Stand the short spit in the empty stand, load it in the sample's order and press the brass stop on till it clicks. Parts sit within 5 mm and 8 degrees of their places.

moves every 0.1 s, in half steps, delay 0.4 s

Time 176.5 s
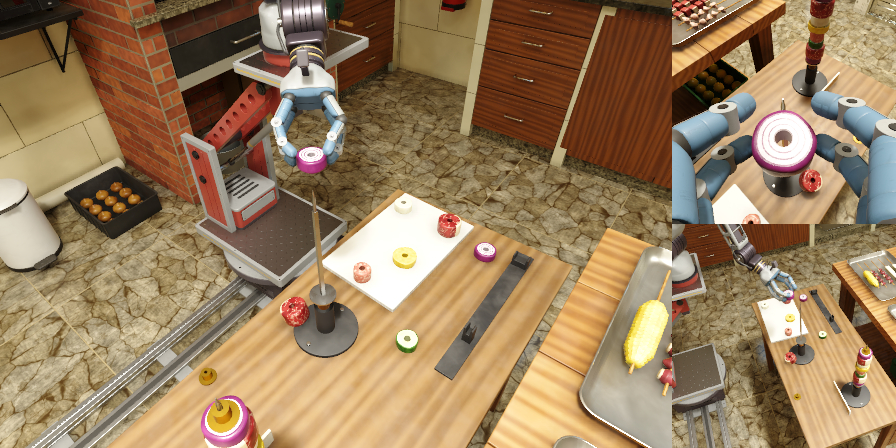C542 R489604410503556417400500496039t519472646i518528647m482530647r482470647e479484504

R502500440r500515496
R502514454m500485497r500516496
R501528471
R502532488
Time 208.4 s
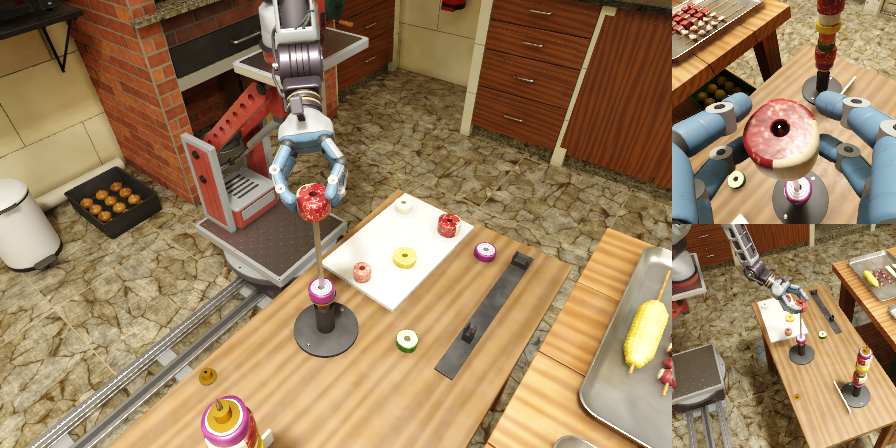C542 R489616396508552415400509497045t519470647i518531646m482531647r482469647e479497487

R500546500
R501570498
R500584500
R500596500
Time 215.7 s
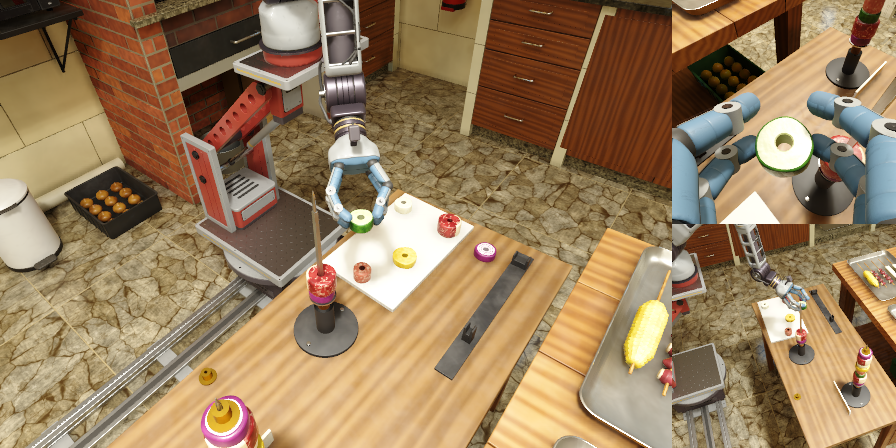C542 R508631405509553415401500489033t519475647i518525647m482526647r482473647e495506482

R459446505500504500500
R471464503r500509498
R487482500
hold
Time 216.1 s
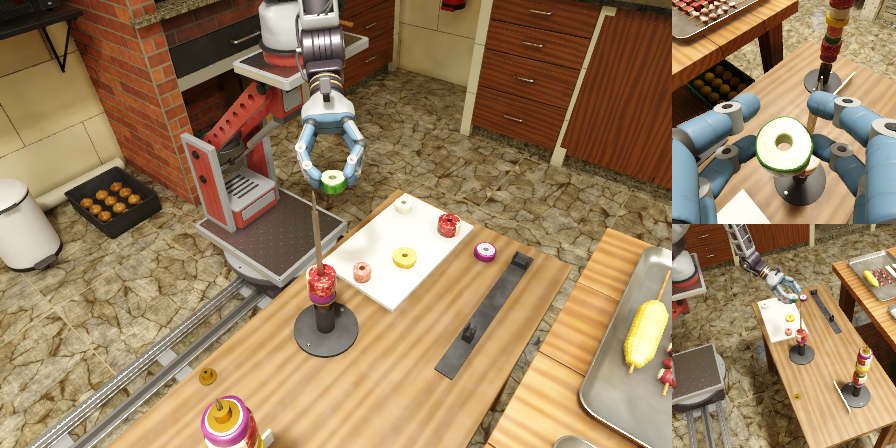C542 R496612409505552415400500494033t519475647i518525647m482526647r482473647e485490495

Rm500491498r500510498
hold
R500500496
R501498476
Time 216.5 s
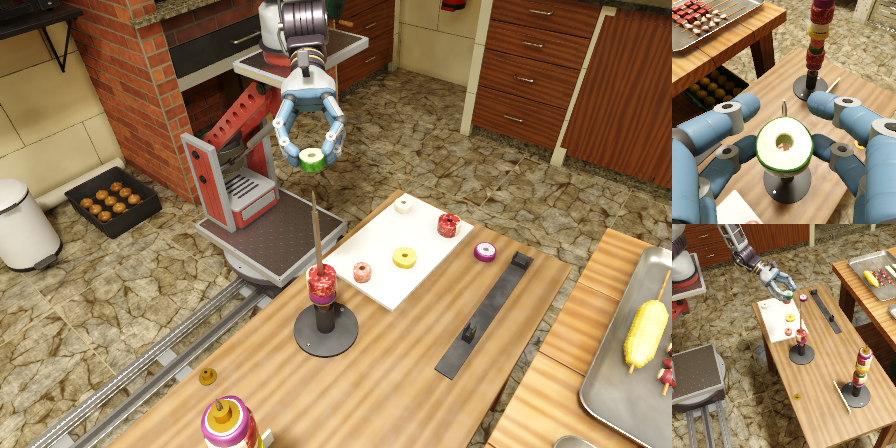C542 R489604411503553415400500496033t519475647i518525647m482526647r482474647e480484502

R503498456r500510497
R503500438m500490498
R502504436r500511497
R502522454
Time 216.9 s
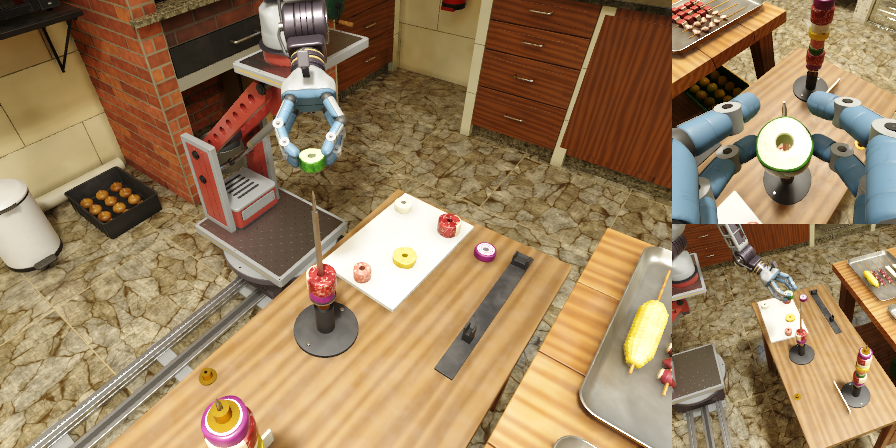C542 R489604409503552415400500496033t519475647i518525647m482526647r482474647e480485502

R502538479
R501548494
R500548500m500489497
R500544500r500511497
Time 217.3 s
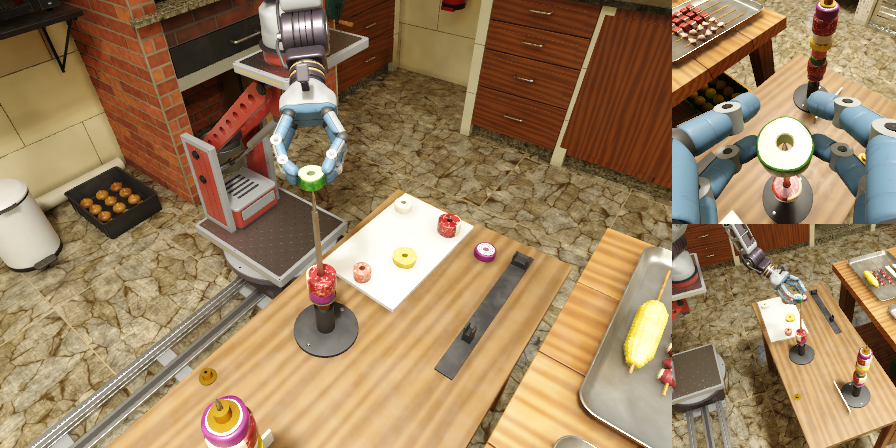C542 R489604397503553415400500496033t519475647i518525647m482526647r482474647e480488497

R500536500m500488497
R500520500
hold
Rm500488497
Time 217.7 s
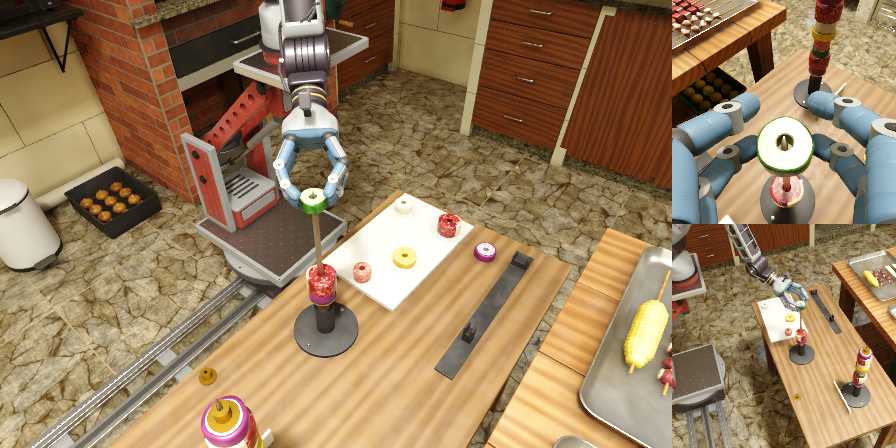C542 R490614395503553415400500496033t519475647i518525647m482526647r482474647e481495489

hold
R500506500r500512497
R500526500m500487497
R500548500
R500572500
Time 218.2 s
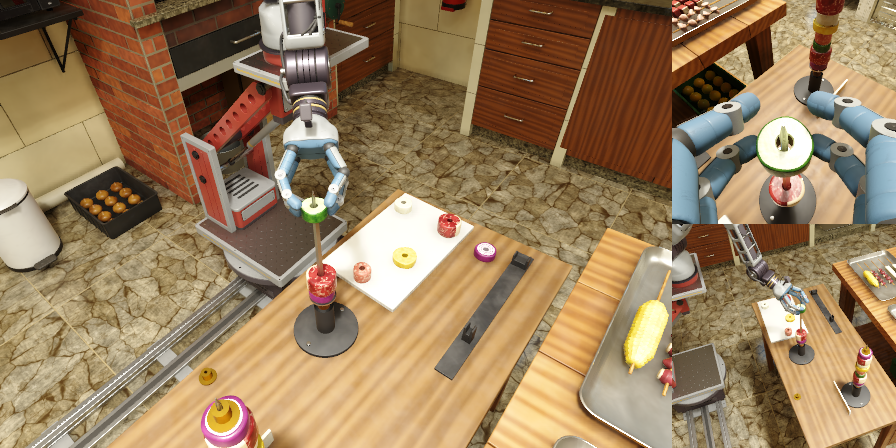C542 R490618395503552415400500496033t519475647i518525647m482526647r482474647e481498486

R500590500
R500598500
R500596500
R500586500
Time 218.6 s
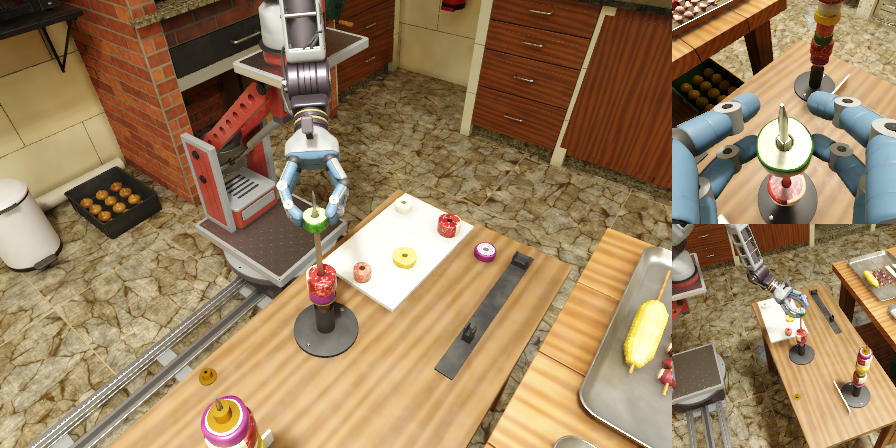C542 R490625395503552415400500496033t519475647i518525647m482526647r482474647e482502482

R500572500m500487497r500513497
R500550500
R500532500m500486496
R499516502r500513496
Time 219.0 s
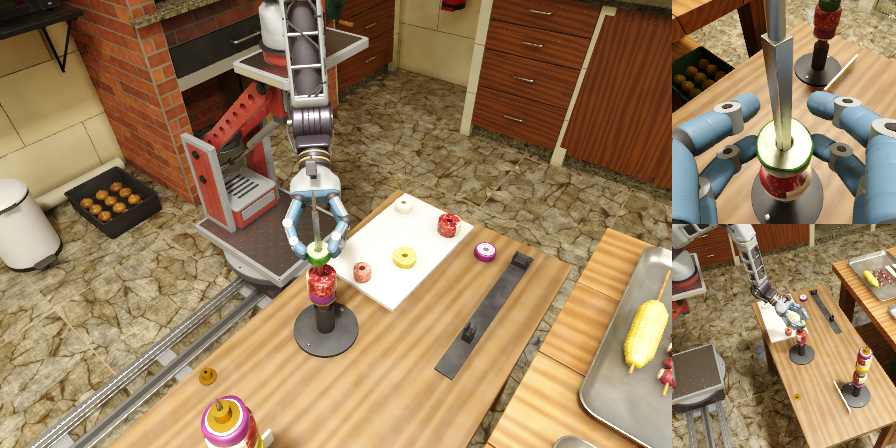C542 R490646395503553415400500496033t519475647i518525647m482526647r482474647e484518471

R500506500
hold
hold
R500500500t500497500i500502500m500488497r500512497
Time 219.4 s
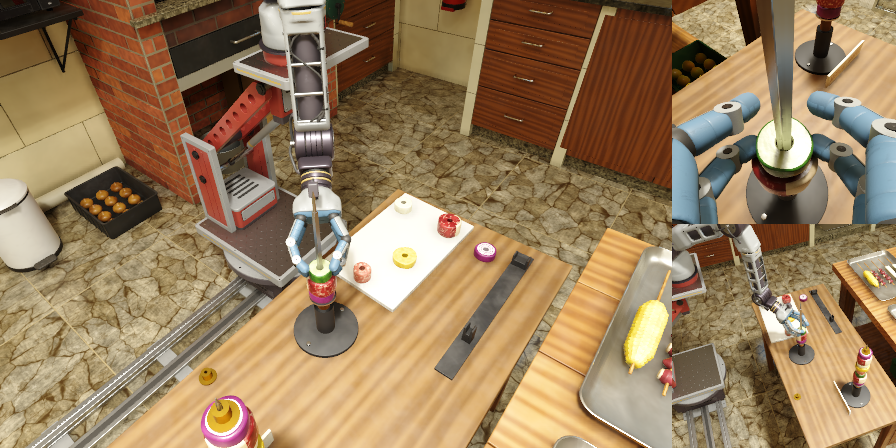C542 R490656395503552415400500496033t519475647i518525647m482526647r482474647e485529465

R501498503t500494500i500506500m500493497r500507497
R501496512t500491500i500509500m500497498r500503498
R499494524t500490500i500511500m500503498r500498498
R497496544t500490500i500510500m500507499r500493499
R499500558m500509499r500491499
R508514567502498501500i500504500m500510501r500490501
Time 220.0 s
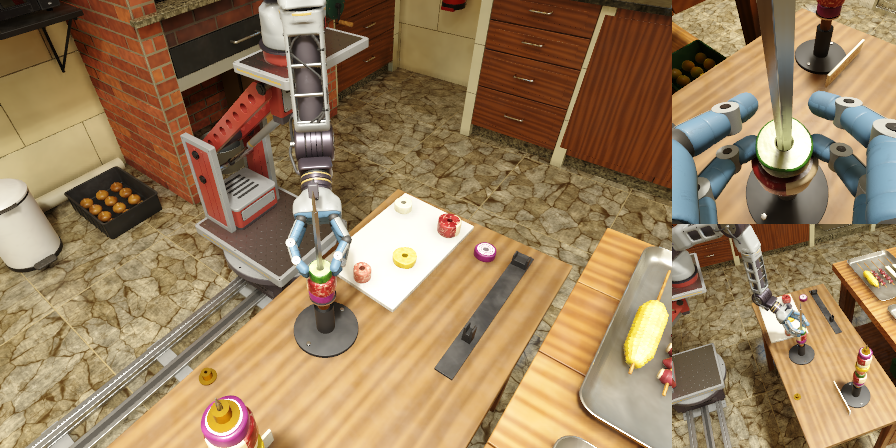C542 R490656395503552415400500496038t519473647i518527647m482526647r482474647e485529465

R520530569502494501500m500508501r500492501
R534548563502492501500
R543562556504490500500m500503501r500497501
R547570552506488501500
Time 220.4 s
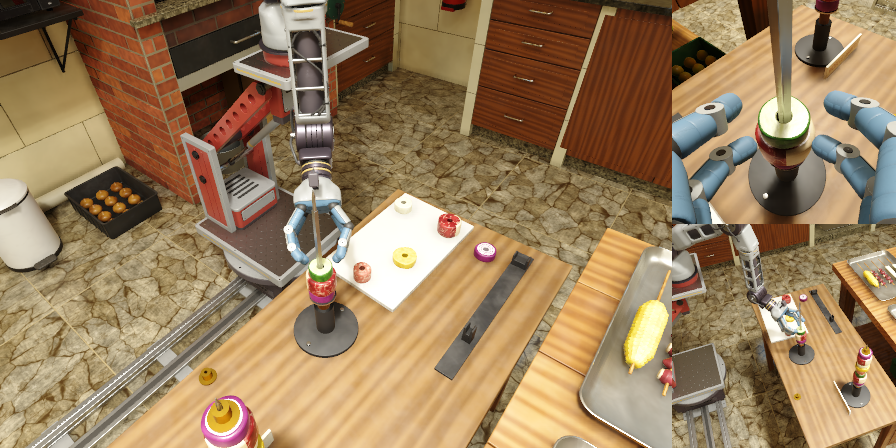C542 R490655404503553415400500496061t519461647i518538647m482531645r482468645e486528466

R546570549504488500500
R546564547504488500500
R542558545504488500500
R531546535504492502500
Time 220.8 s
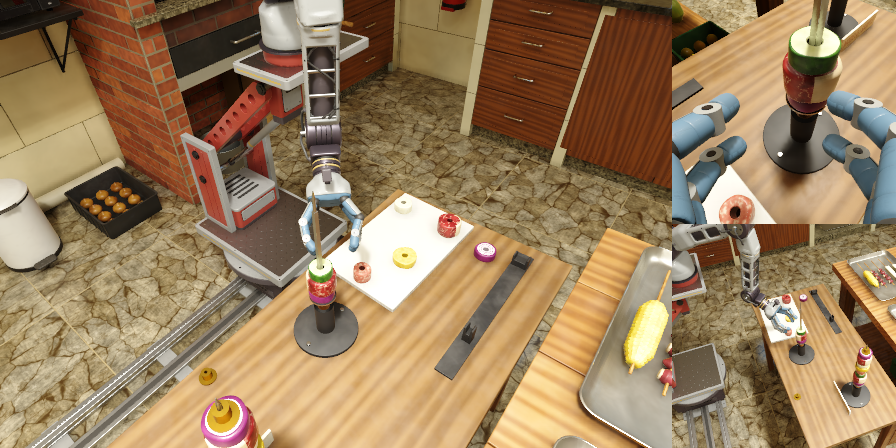C542 R497665418508554417400500490063t519460647i518540647m482539646r482461646e493536464

R521532525502494501500
R510514512
hold
R500500500
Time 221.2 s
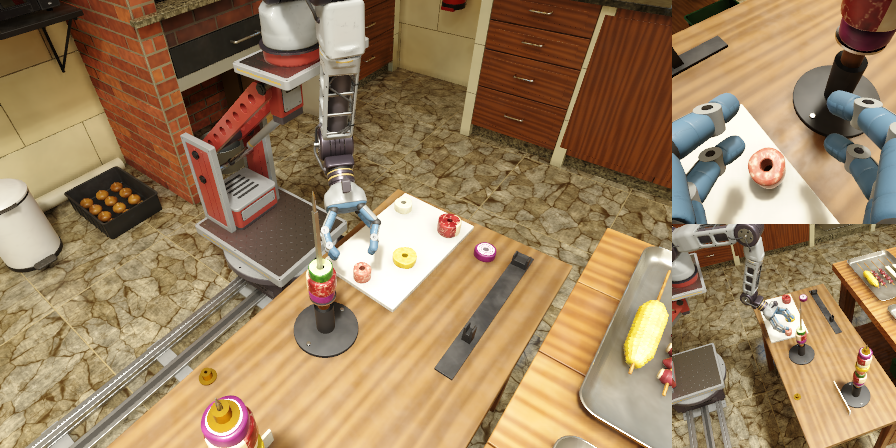C542 R507679428515557419402500482063t519460647i518540647m482540647r482460647e503549463

hold
R500502500t500502500i500498500m500498500r500502500
R500516496t500505500i500495500m500495500r500505500
R503534490t500509500i500491500m500492500r500508500
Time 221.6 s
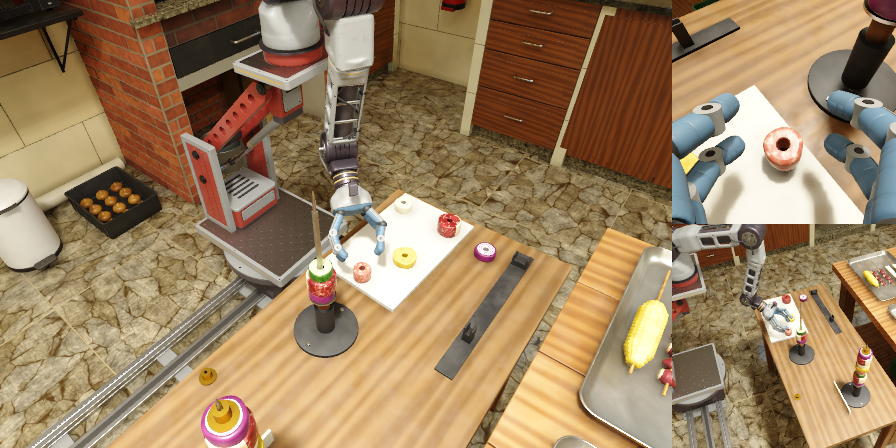C542 R509683431517558420402500479063t519460647i518540647m482540647r482460647e506554463

R504544488t500511500i500489500m500489500r500511500
R504546488t500511500i500488500m500488500r500512500
R503542490t500502500i500497500m500497500r500503500
R503534495t500506499i500492498m500492498r500508498
R501518498t500502500i500498500m500498500r500502500
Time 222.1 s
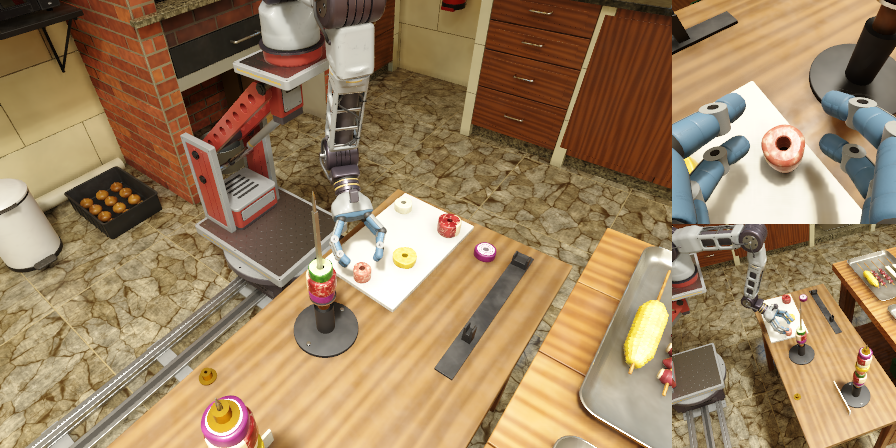C542 R510688430517558420402500479051t519467647i518534647m482535647r482465647e506557462

Rt500501500i500499500m500499500r500501500
R500500500t500502499i500496499m500494499r500505499
Rt500506498i500490497m500488497r500512497
Rt500509497i500486496m500485496r500515496
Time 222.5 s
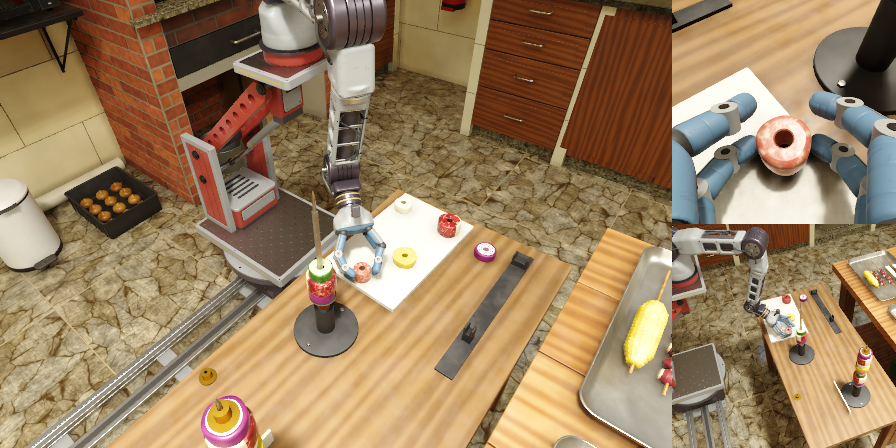C542 R510696428517558420402500479034t519474646i518525646m482526646r482474646e506566461

Ri500490497m500486496r500514496
R500496500m500487496
R500478500t500494503i500510504m500499501r500501501
R498454499r500502501
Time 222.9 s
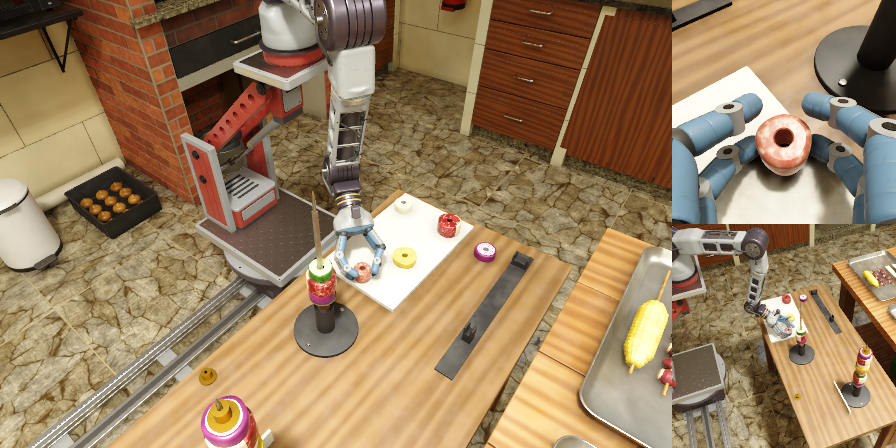C542 R511696428517558420402500479024t519479645i518519645m482524646r482475646e506567461

R497432496
R494418495500502500500
R488408489500504500500m500497499r500504499
R481404485500506500500m500496499
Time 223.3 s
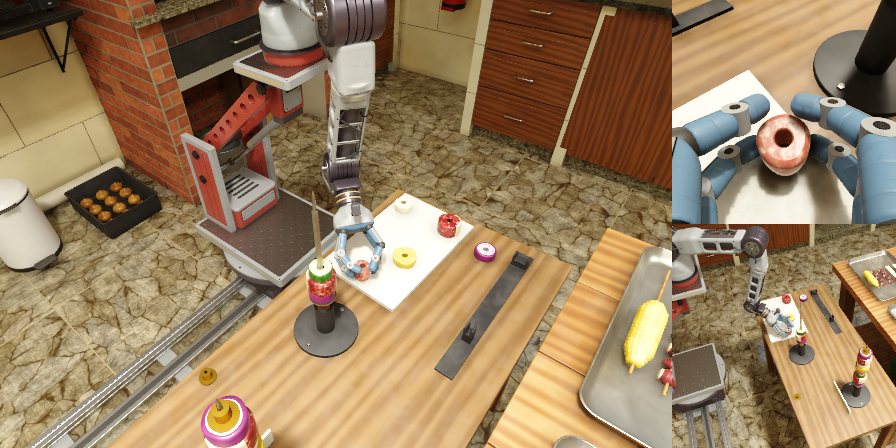C542 R511693428517558420402500479019t519481645i518516645m482524647r482475647e506565462

R476404481500506500500
R474404480500506500500m500495499r500505499
R473402479498506499500
R474402480498506499500m500495498r500505498
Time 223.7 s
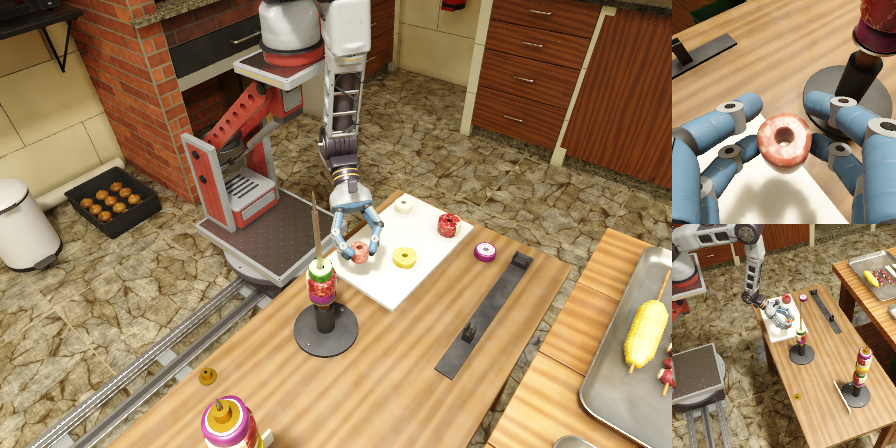C542 R508675427515558420402500481029t519477647i518522647m482525647r482475647e504547464

R475404478500506500500m500494498r500506498
R475402478500506500500
R474402480500506500500
R474402480497506501500m500494498r500506498
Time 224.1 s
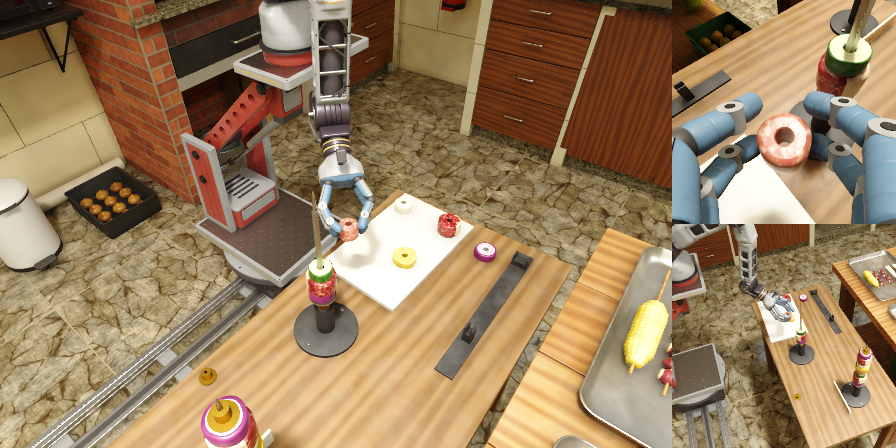C542 R503653422512557419401500485029t519477647i518522647m482525647r482475647e497525470

R474404480497506501500m500493498
R474404480500508500500r500507498
R476406481500506500500
R478414482500506500500m500493498
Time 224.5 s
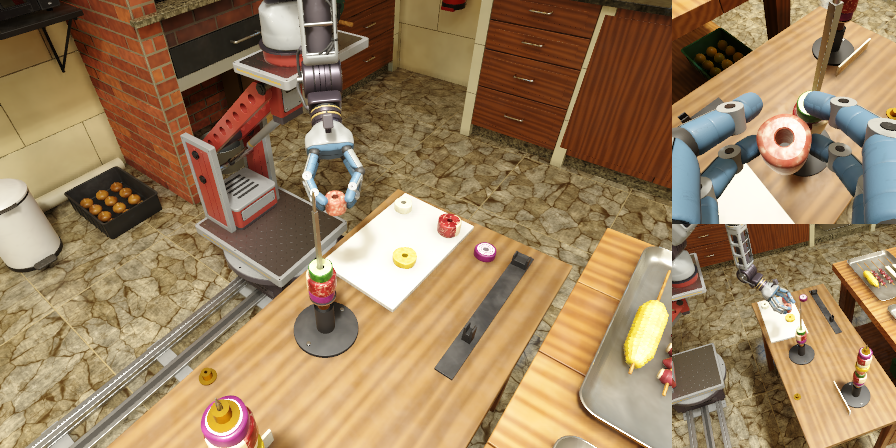C542 R497632418509557418401500490029t519477647i518522647m482525647r482475647e489505482

R481436485m500492498r500508498
R489456490500502500500
R496478495
R498492499
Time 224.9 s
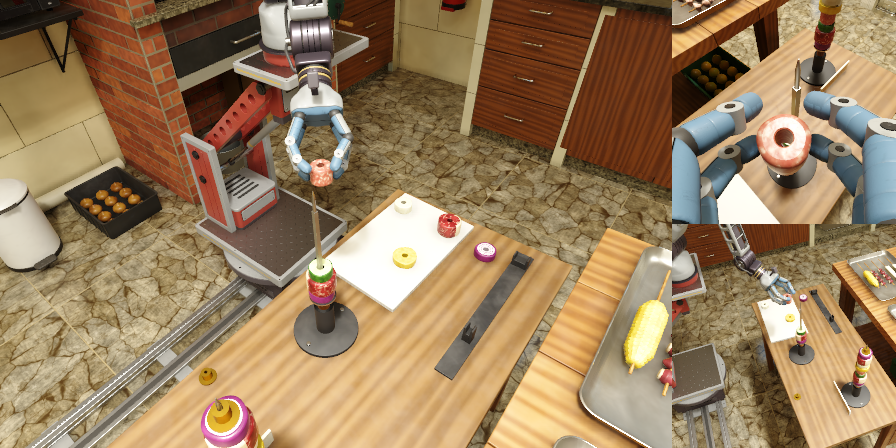C542 R491612414505557418400500494029t519477647i518522647m482524647r482476647e482489497

Rm500492499r500509498
Rm500491499
R500500496
R500498478m500491498r500509498
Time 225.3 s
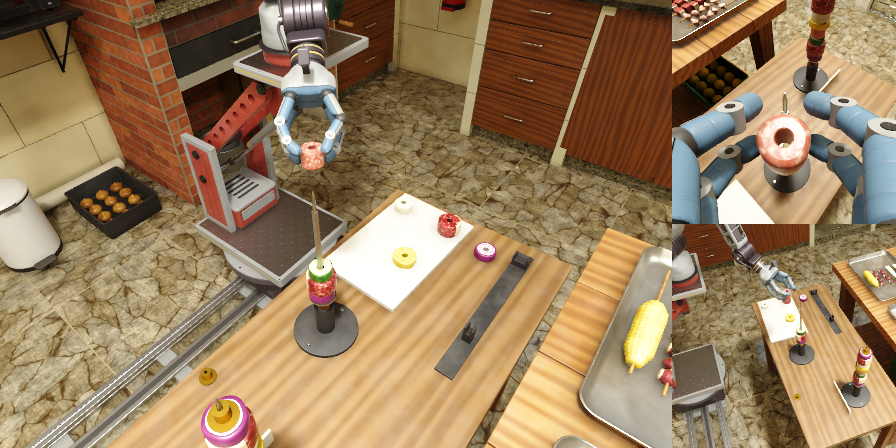C542 R489604412503557418400500496029t519477647i518522647m482524646r482476647e479483505

R503496456
R503496438m500491497r500510498
R504498432
R503514447m500490497
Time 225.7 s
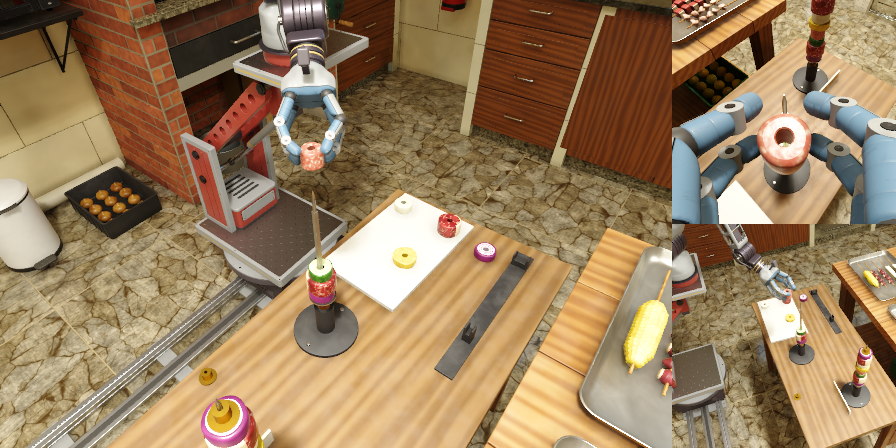C542 R489603411503557418400500496029t519477647i518522647m482524647r482476647e479483505

R501534471
R499546488r500511497
R500548496m500490497
R500546500
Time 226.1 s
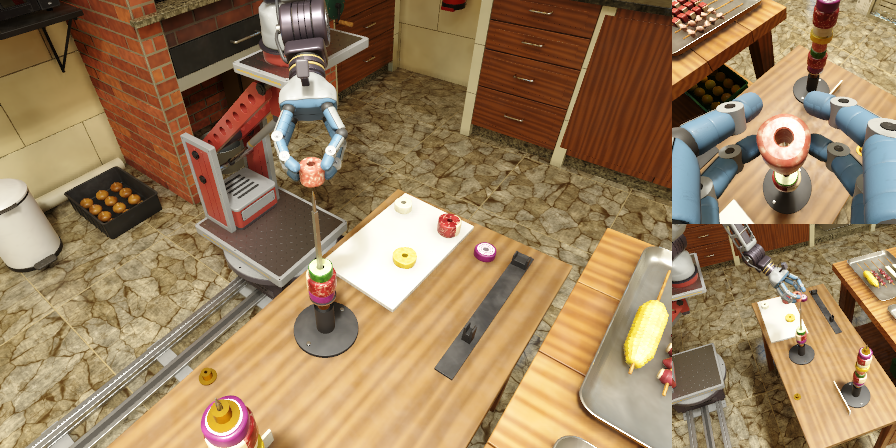C542 R490603398503557418400500496029t519477647i518522647m482524647r482476647e479486500

R502538501
R500522500
R500506500
Rr500512496
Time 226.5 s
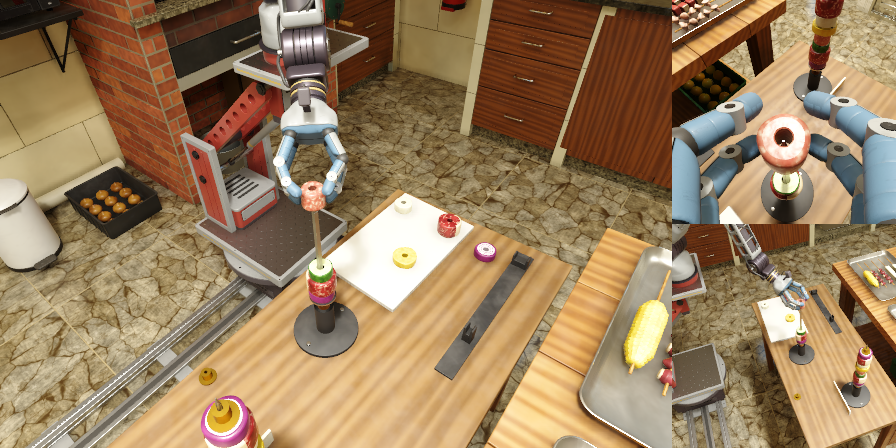C542 R490613395503557418400500496029t519477647i518522647m482524647r482476647e480493492

Rm500490496
R500504500
R500520500
R500540500m500489497
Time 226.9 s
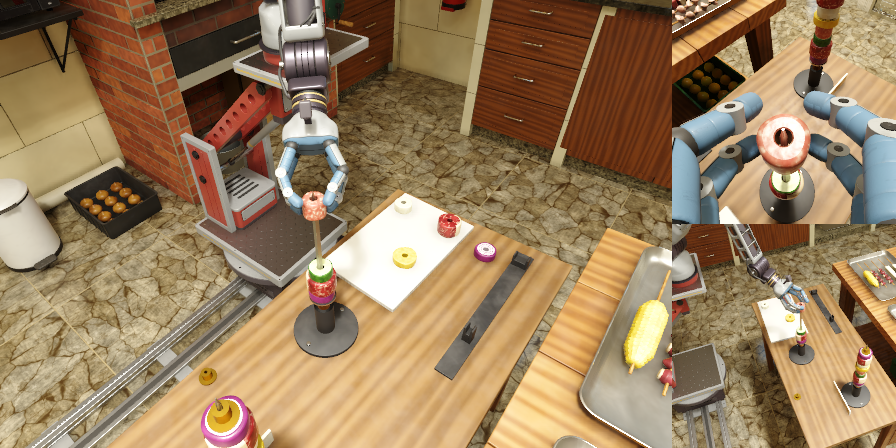C542 R490617395503557418400500496029t519477647i518522647m482524647r482476647e481496488

R500562500
R500578500
R500588500m500488497
R500586500
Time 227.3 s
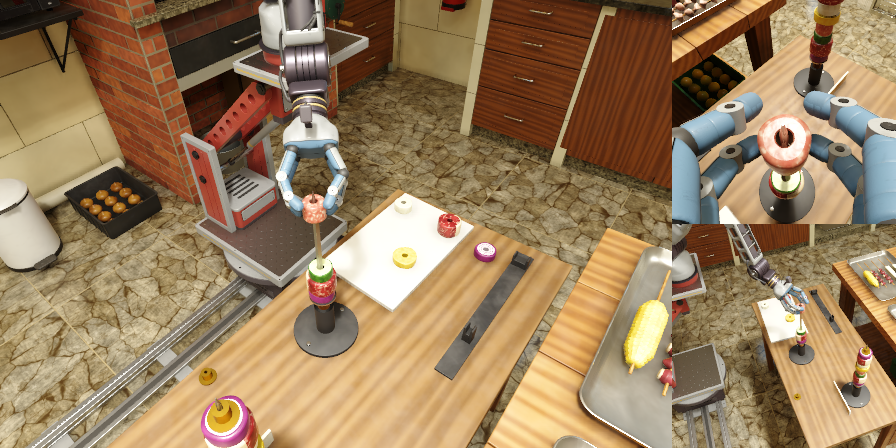C542 R490620395503557418400500496029t519477647i518522647m482524646r482477647e481497487

R500574500r500512496
R500560500
R500544500
R500530500m500487497
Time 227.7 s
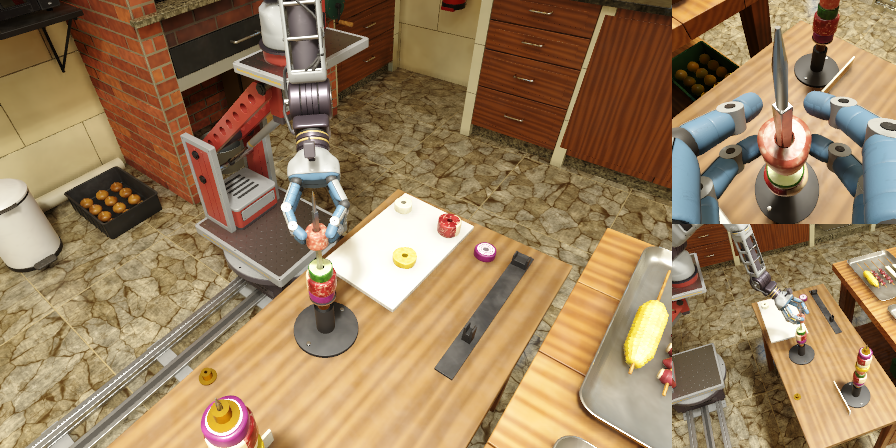C542 R490637395503557418400500496029t519477647i518522647m482524646r482477647e483509477

R500514500
hold
hold
R500498500t500498500i500502500m500488497r500510497
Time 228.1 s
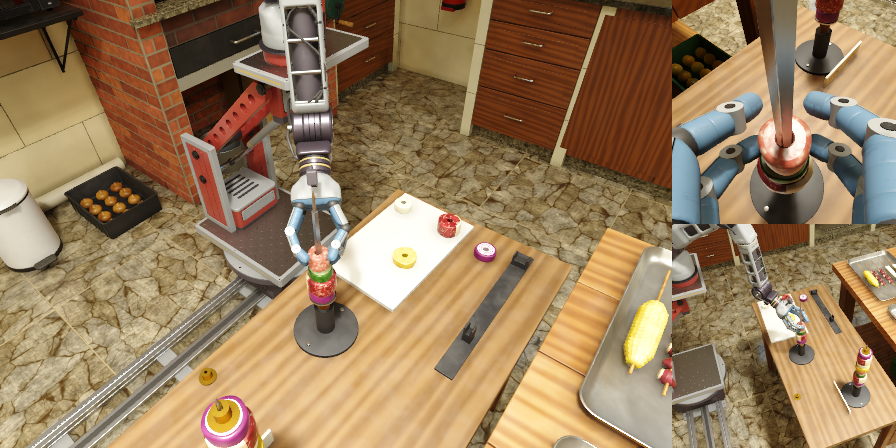C542 R490649395503557418400500496029t519477647i518522647m482524646r482477646e484520469

R501496503t500495500i500506500m500492498r500506497
R501494512t500492500i500509500m500497498r500501498
R498494526t500490500i500511500m500502499r500497499
R498498546t500489500i500511500m500508499r500491499
R502502564t500489500i500512500m500514500r500486500
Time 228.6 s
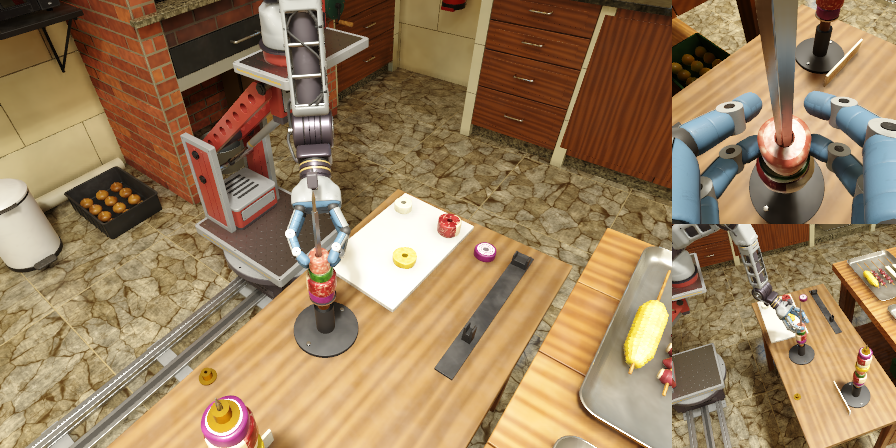C542 R490650395503557418400500496030t519477647i518523647m482524647r482477646e484522469

R518516573500496500500t500488500i500512500m500519501r500482501
R534532572500494500500t500489500i500511500m500518501r500484501
R552546564500490500500t500493500
R563554556500486500500
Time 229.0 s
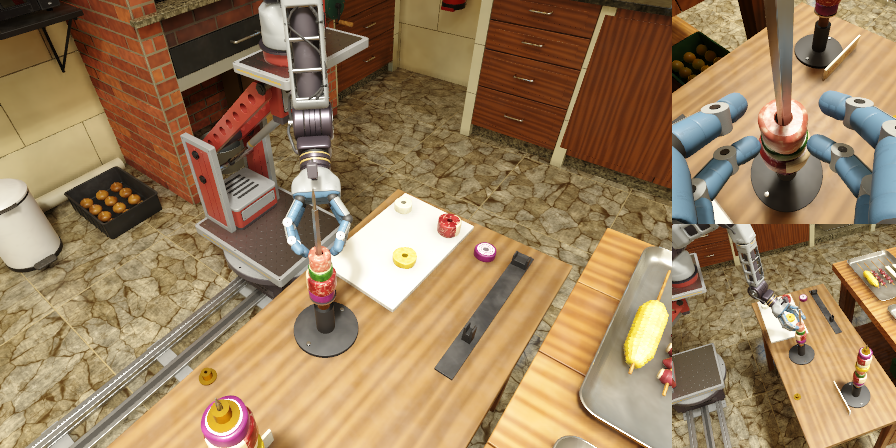C542 R490649403503557418400500496055t519464647i518535647m482528646r482471645e485520470

R569558554502486501500
R569558554502486501500
R570558552500486500500
R570560552500486500500
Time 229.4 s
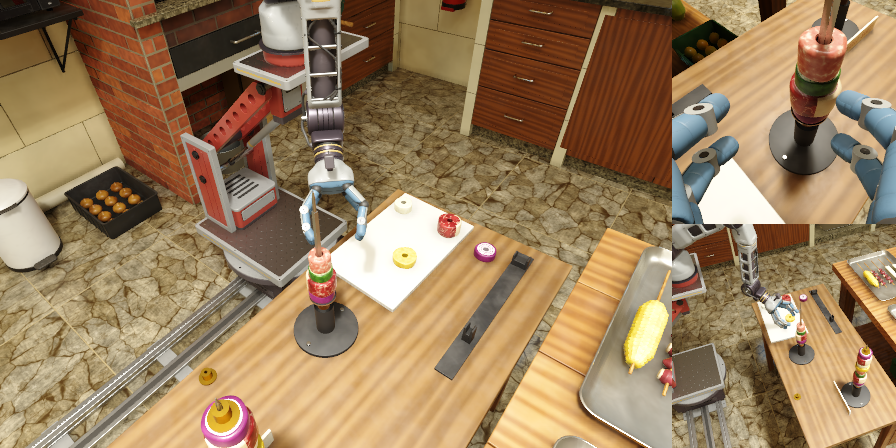C542 R499656418508557418401500490078t519452647i518547647m482547647r482454646e492524469

R569558554502486501500
R567558553503486499500
R566556551501486498500
R562550546500488500500
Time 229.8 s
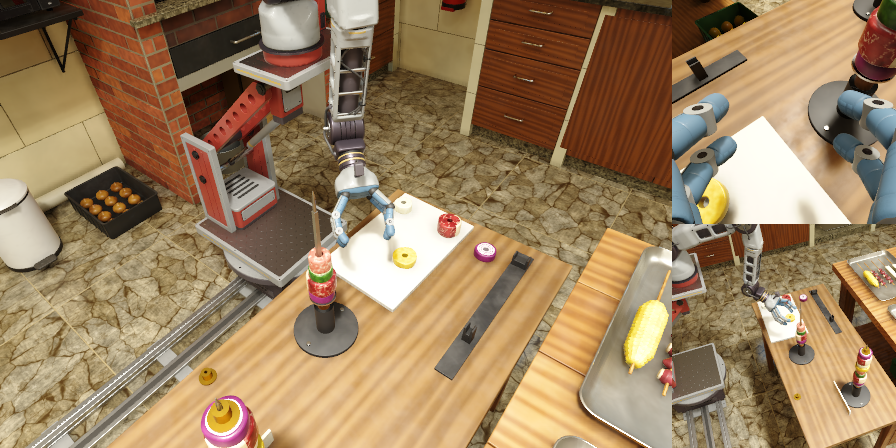C542 R514669429517557420402500480079t519452647i518547647m482548647r482453646e507537468

R547538536500490500500
R532526526
R516514513
R505504503502498501500
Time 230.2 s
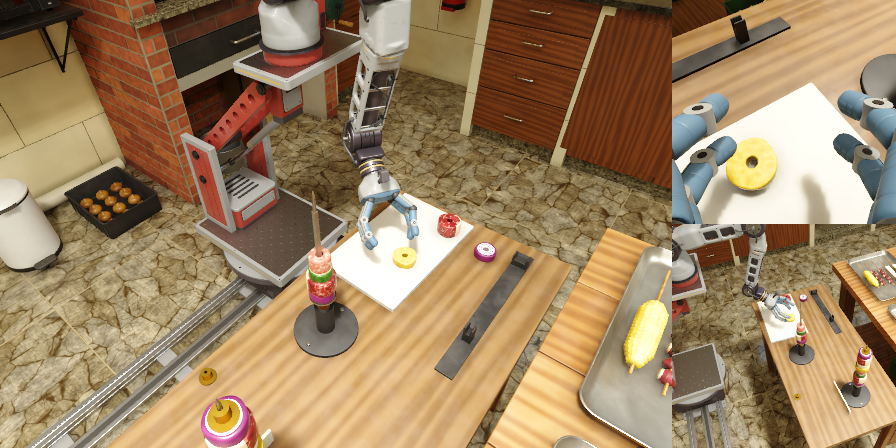C542 R529681440525558422405500470079t519452647i518547647m482548647r482453646e522551472

hold
hold
R502514496t500502500i500499500m500499500r500502501
R505530491t500506500i500496500m500495500r500506501
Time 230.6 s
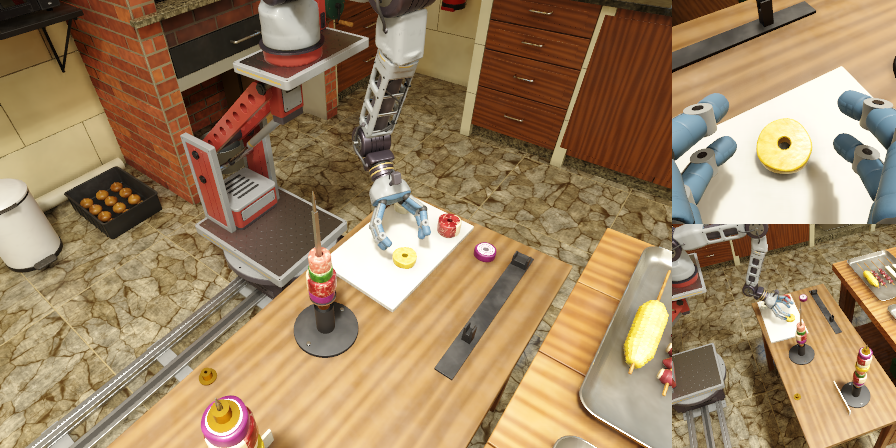C542 R535686445527558423406500467079t519452647i518547647m482548647r482453646e531557476

R507540488t500509500i500492500m500492500r500509500
R507540488t500511500i500489500m500489500r500511500
R506536489t500510500i500488500m500488500r500511500
R505528491t500501500i500498500m500498500r500502500
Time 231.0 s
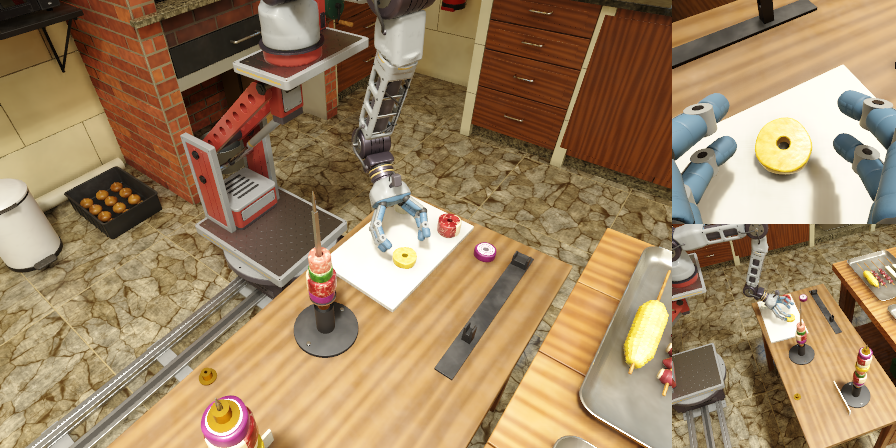C542 R535688444527559424406500466078t519453647i518547647m482548647r482453647e530558475

Rt500505499i500492499m500492499r500509499
R500504500t500509498i500488497m500487497r500514497
R498504499500500500500t500512498i500484497m500483497r500517497
hold
